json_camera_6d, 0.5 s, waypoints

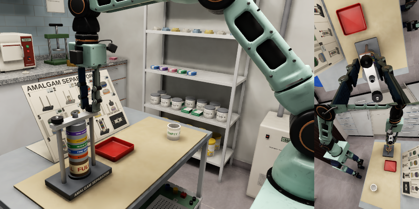R -206 -3 733, -5 94 33, 83 22 -51, 39. Base. Camera 502, 4 -94 -33
{"arm": {"position": [-0.206, -0.003, 0.733], "rotation": [0.559, -0.252, 0.790, 0.828, 0.222, -0.515], "gripper": 0.039}, "base": [0.000, 0.000, 0.000]}

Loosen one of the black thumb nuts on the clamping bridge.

{"arm": {"position": [-0.206, -0.002, 0.734], "rotation": [0.976, -0.028, 0.214, 0.210, 0.338, -0.917], "gripper": 0.027}, "base": [0.000, 0.000, 0.000]}
